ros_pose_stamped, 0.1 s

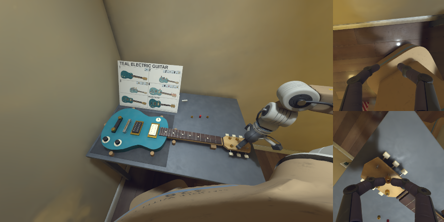R 185 -451 830, 0 0 -100, -18 98 0, 9, tips 0 -14 130, 0 12 130. L 50 330 431, 0 0 -100, 84 -54 0, 40, tips 0 28 146, 0 -28 147. Base. Head -20 49. Camera 93 -28 1347, 62 -23 -75, -34 -94 0
right_pose: {position: {x: 0.1850, y: -0.4508, z: 0.8295}, orientation: {x: 0.089, y: -0.996, z: -0.002, w: 0.001}}
right_gripper: {position: 0.0088}
right_thumb: {thumb_x: 0.0000, thumb_y: -0.0138, thumb_z: 0.1300}
right_index: {index_x: 0.0000, index_y: 0.0116, index_z: 0.1302}
left_pose: {position: {x: 0.0502, y: 0.3304, z: 0.4307}, orientation: {x: 0.878, y: 0.479, z: 0.000, w: 0.001}}
left_gripper: {position: 0.0398}
left_thumb: {thumb_x: 0.0000, thumb_y: 0.0284, thumb_z: 0.1460}
left_index: {index_x: 0.0000, index_y: -0.0279, index_z: 0.1465}
base: {forward: 0.0000, left: 0.0000, turn_left: 0.000}
head: {pan: -0.351, tilt: 0.849}

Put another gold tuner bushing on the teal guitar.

right_pose: {position: {x: 0.1849, y: -0.4517, z: 0.8262}, orientation: {x: 0.084, y: -0.996, z: -0.002, w: 0.001}}
right_gripper: {position: 0.0000}
right_thumb: {thumb_x: 0.0000, thumb_y: -0.0117, thumb_z: 0.1289}
right_index: {index_x: 0.0000, index_y: 0.0076, index_z: 0.1282}
left_pose: {position: {x: 0.0502, y: 0.3304, z: 0.4306}, orientation: {x: 0.878, y: 0.479, z: 0.000, w: 0.000}}
left_gripper: {position: 0.0400}
left_index: {index_x: 0.0000, index_y: -0.0283, index_z: 0.1463}
base: {forward: -0.0001, left: 0.0000, turn_left: 0.000}
